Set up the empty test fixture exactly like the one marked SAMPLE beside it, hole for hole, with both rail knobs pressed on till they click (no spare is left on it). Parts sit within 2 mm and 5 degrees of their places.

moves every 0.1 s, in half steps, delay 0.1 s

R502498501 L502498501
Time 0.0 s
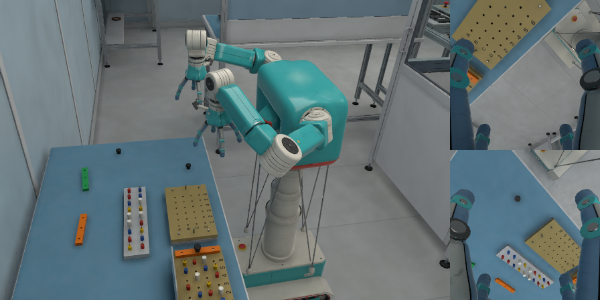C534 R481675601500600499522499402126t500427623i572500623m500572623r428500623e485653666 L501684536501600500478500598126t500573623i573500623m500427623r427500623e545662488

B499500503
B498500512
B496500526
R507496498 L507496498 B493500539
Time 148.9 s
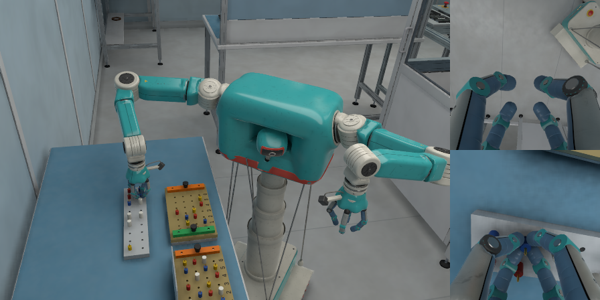C534 R431750546500600499462499407009t500489624i512500624m500511625r489500624e414674613 L590699459500600500411500545032t500522623i522500623m500477624r477500623e656664484

Ri495500497m500494496r505500497
hold
R502494501
R502478501
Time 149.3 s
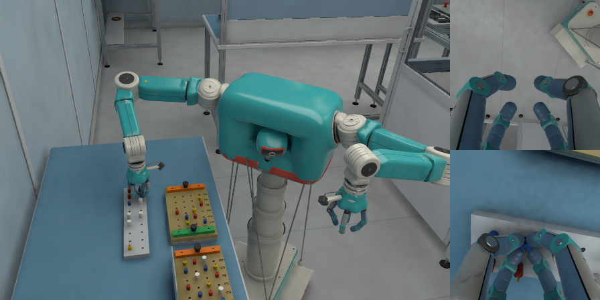C534 R431750546501600499462500407008t500490623i511500623m500511623r489500623e414674613 L590699459500600500411500545032t500522623i522500623m500477624r477500623e656664484

R506460499
R535450495
R566454492
R591468490
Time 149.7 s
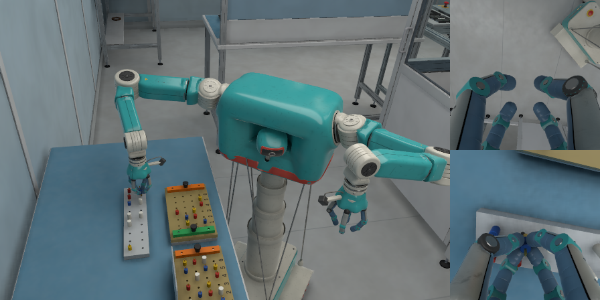C534 R434743545501600499462499407008t500490623i511500623m500511623r489500623e414672613 L590699459500600500411500545032t500522623i522500623m500477624r477500623e656664484

R605486488
R612494486e510514425
R611496488e513510418
R607496490
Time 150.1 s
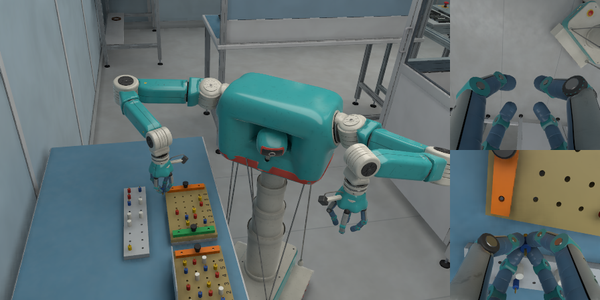C534 R453740543500600499462500407008t500490623i511500623m500511623r490500623e415674602 L590699459500600500411500545032t500522623i522500623m500477624r477500623e656664484

R599498490
R577500491
R553502495
R527502499
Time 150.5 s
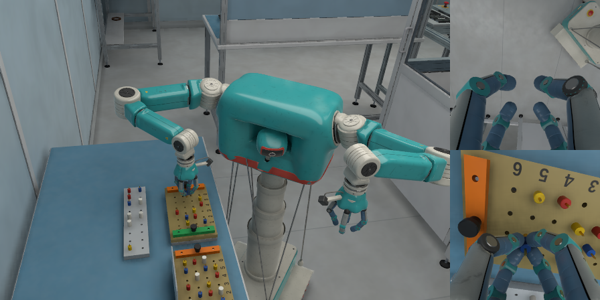C534 R476740540500600499462500407008t500490623i511500623m500511623r490500623e420677585 L590699459500600500411500545032t500522623i522500623m500477624r477500623e655664484

hold
R502498501
hold
hold
R499502502
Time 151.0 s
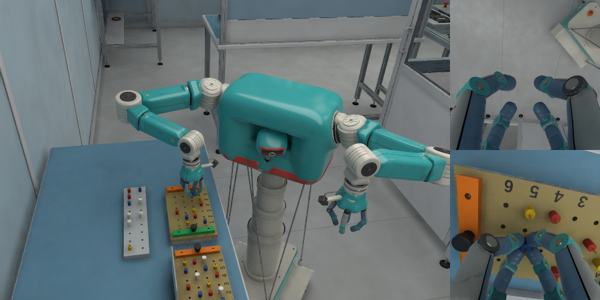C534 R480741539501600499462500407008t500490623i511500623m500511623r490500623e421678582 L590699459500600500411500545032t500522623i522500623m500477624r477500623e655664484

R499508502
R500512503
R502512501
R502512501
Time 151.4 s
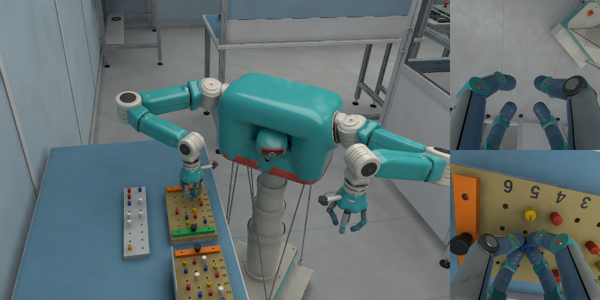C534 R480743540501600499462500407008t500490623i511500623m500511623r489500623e421679582 L590699459500600500411500545032t500522623i522500623m500477624r477500623e655664484

R502512501
R500510503
R499508502
hold
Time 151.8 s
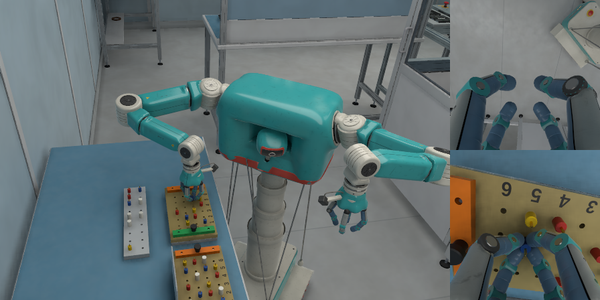C534 R480746540501600499462500407008t500490623i511500623m500511623r489500623e421681582 L590699459500600500411500545032t500522623i522500623m500477624r477500623e655664484

R502498501
hold
hold
R502498501t500503498i497500498m500496498r504500498
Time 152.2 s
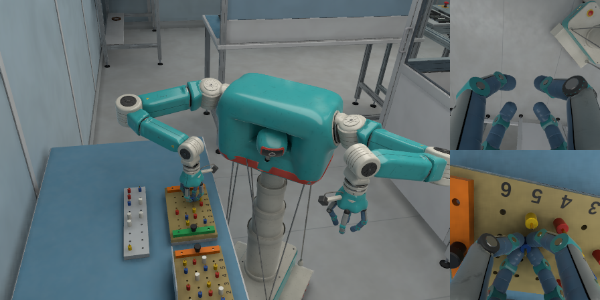C534 R480747540501600499462500407008t500490623i511500623m500511623r489500623e421682582 L590699459500600500411500545032t500522623i522500623m500477624r477500623e655664484

Rt500501500i499500500m500499500r501500500
Rt500499500i501500500m500501500r499500500
R500492500t500498500i502500500m500502500r498500500
R500478500t500496500i503500500m500503500r497500500
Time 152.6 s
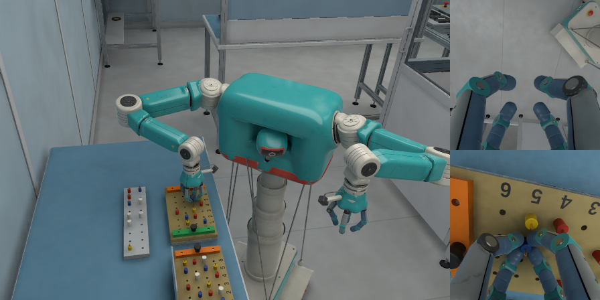C534 R480747540501600499462500407010t500489623i512500623m500512624r489500623e421682581 L590699459500600500411500545032t500522623i522500623m500477624r477500623e655664484

R496462502t500496500i504500500m500504500r496500500
R478450508t500495500i504500500m500504500r495500500
R456448516
R428462524i502500500m500502500
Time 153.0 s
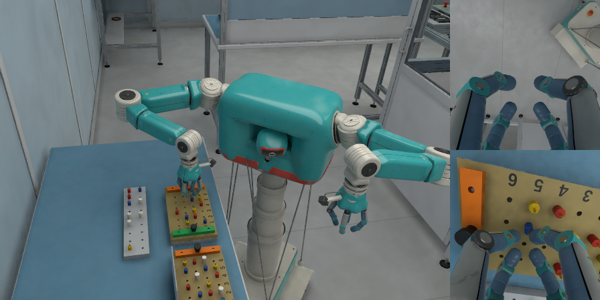C534 R478740540501600499462500407018t500484623i516500623m500516623r485500623e420678584 L590699459500600500411500545032t500522623i522500623m500477624r477500623e655664484

R409480529
R401492530
R401498530
R402498531
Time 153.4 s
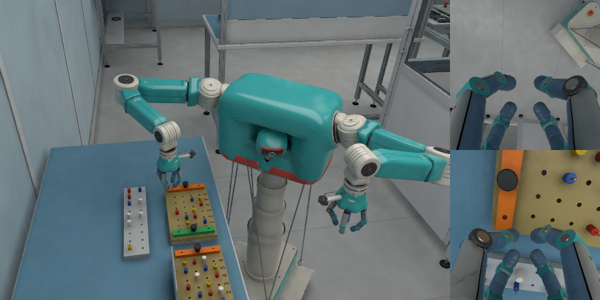C534 R457736546501600499462500407022t500482623i518500623m500517623r483500623e415672603 L590699459500600500411500545032t500522623i522500623m500477624r477500623e655664484

R402498531
R406502529
R416510527
R441518519e504492527
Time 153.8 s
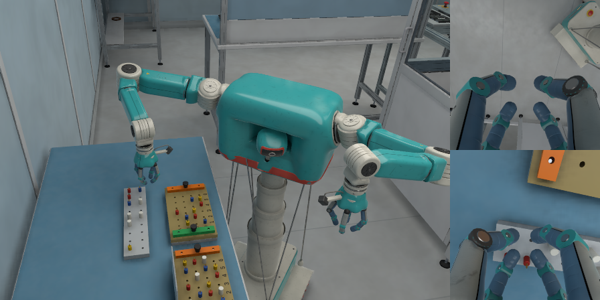C534 R436737553501600499462500407022t500482623i518500623m500518623r483500623e415668620 L590699459500600500411500545032t500522623i522500623m500477624r477500623e655664484

R465524510
R486514504
hold
hold
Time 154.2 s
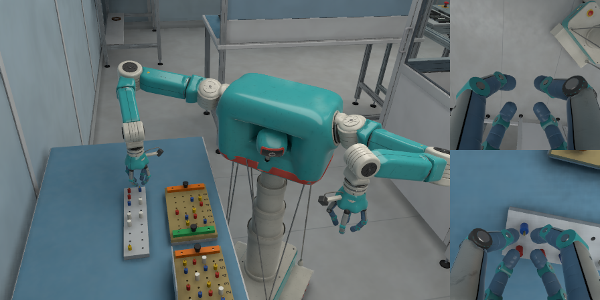C534 R429741554501600499462500407022t500482623i518500623m500518623r483500623e415667623 L590699459500600500411500545032t500522623i522500623m500477624r477500623e655664484

hold
R502514501
R502532501
R500534503
R500528503
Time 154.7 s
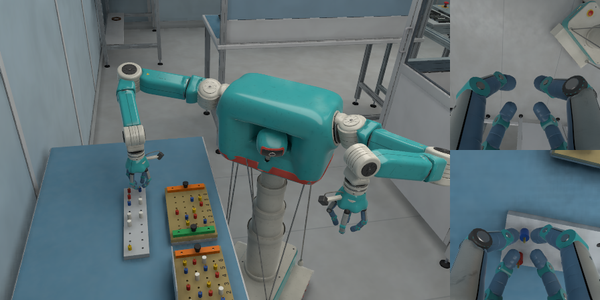C534 R429745554500600499462500407022t500482623i518500623m500518623r483500623e415669623 L590699459500600500411500545032t500522623i522500623m500477624r477500623e655664484

R502520501
R500510500
hold
R500498503
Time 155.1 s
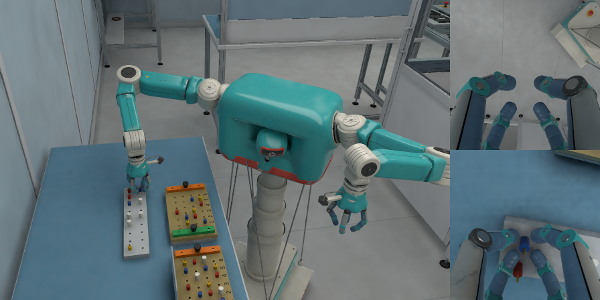C534 R429750554500600499462500407022t500482623i518500623m500518623r483500623e415671622 L590699459500600500411500545032t500522623i522500623m500477624r477500623e655664484

Rt500504500i496500500m500495500r505500500
Rt500505500i495500500m500494500
Rt500505500i495500500m500494500r506500500
Rt500505500i495500500m500494500r506500500
Rt500505500i495500500m500494500r506500500
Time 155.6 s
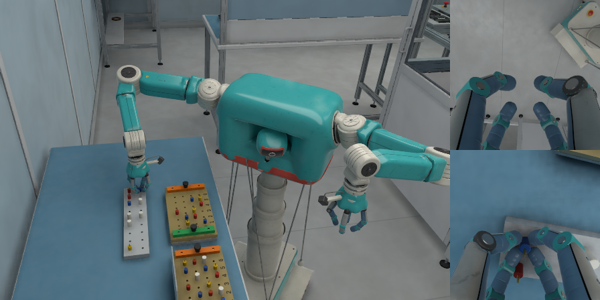C534 R429750555500600499462500407013t500487623i514500623m500513624r487500624e415671622 L590699459500600500411500545032t500522623i522500623m500477624r477500623e655664484

Rt500502500i495500500m500498500
Rt500503498i496500498m500494497r505500497
Rt500504497i494500496m500492495r507500495
Rm500493496r506500496
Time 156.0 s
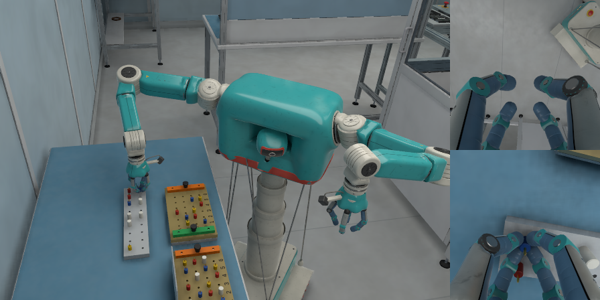C534 R429750555500600499462499407009t500488624i511500624m500511625r489500625e415671622 L590699459500600500411500545032t500522623i522500623m500477624r477500623e655664484

Ri495500497
Rm500494497
hold
hold
R502482501
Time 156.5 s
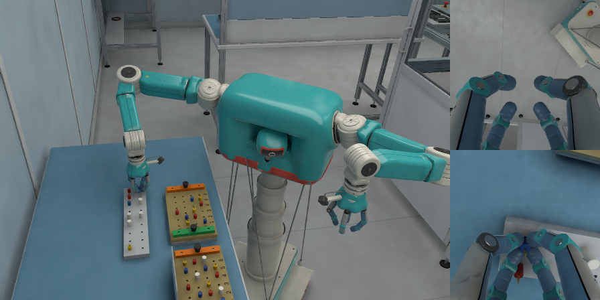C534 R429750555500600499462500407008t500489623i511500623m500510624r490500623e415671622 L590699459500600500411500545032t500522623i522500623m500477624r477500623e655664484

R504466498
R520454491
R542452480
R565464468
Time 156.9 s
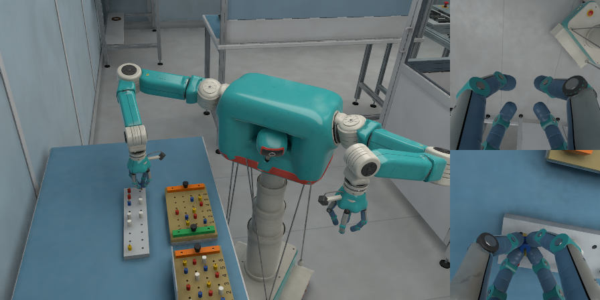C534 R432743553500600499462499407008t500489623i511500623m500510624r490500623e415670622 L590699459500600500411500545032t500522623i522500623m500477624r477500623e655664484

R580480460
R588490456e501514420
R587496457
R581498461
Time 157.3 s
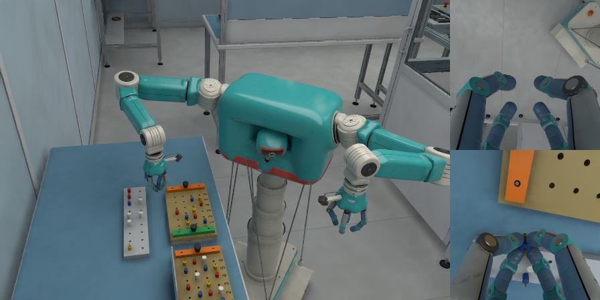C534 R449740544500600499462500407008t500489623i511500623m500510624r490500623e414672609 L590699459500600500411500545032t500522623i522500623m500477624r477500623e655664484

R573498464
R556500473
R541502482
R520500491
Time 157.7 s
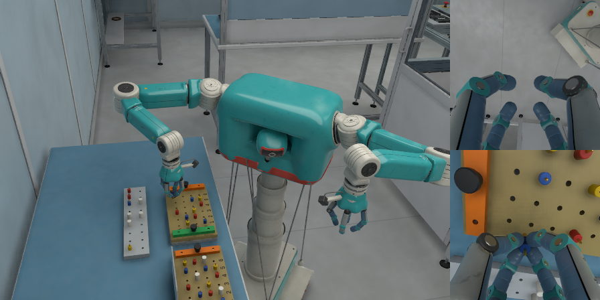C534 R463740537500600500462500407008t500489623i511500623m500510624r490500623e417676594 L590699459500600500411500545032t500522623i522500623m500477624r477500623e655664484

hold
hold
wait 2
R500498503
hold
